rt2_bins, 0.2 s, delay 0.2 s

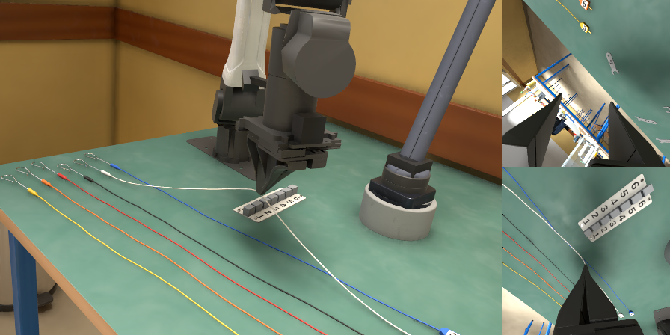R 198 -80 66, 1 5 -100, -97 23 0, 0. L 298 316 114, 71 -18 -68, -31 79 -54, 75. Camera 596 318 319, -64 -67 -38, -75 65 12

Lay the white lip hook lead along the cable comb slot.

0 117 120 116 125 129 109 255 128 128 128 128 128 128 0
